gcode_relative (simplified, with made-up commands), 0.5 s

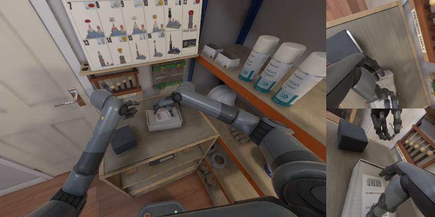R 600 -72 103, 2 2 -100, 38 93 2, 92, tips 16 -7 124, 29 101 125, 6 101 124, -13 40 67. L 589 88 190, 56 -72 -41, 3 -47 88, 30, tips 16 -24 123, 26 -70 125, 6 -70 125, -13 -40 67. Base. Head -7 47. Camera 129 -10 653, 68 -8 -73, -12 -99 0

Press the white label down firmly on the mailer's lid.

T1 G91 G1 X-0.8 Y-4.2 Z-8.7 A0.0 B-0.4 C7.6 S91.8
T2 G91 G1 X0.0 Y0.0 Z0.0 A0.0 B0.0 C0.0 S29.9
